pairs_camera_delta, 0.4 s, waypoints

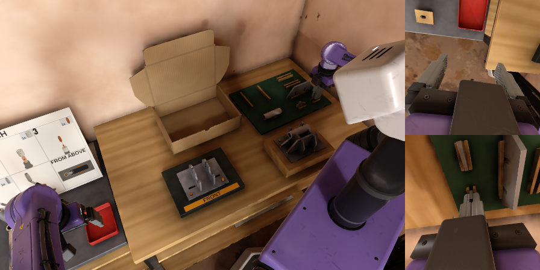R 483 -171 1139, 4 61 79, -45 -70 56, 5. L -321 246 706, 3 50 87, 92 -36 17, 94. Base. Camera 860, -4 -61 -79

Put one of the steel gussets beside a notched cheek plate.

R: position x=-47 y=-2 z=-67 rotation rx=-0.1 ry=+0.0 rz=+0.0 grip=-5 | L: position x=+0 y=+0 z=+0 | base forward=+0 left=+0 turn_left=+0.0
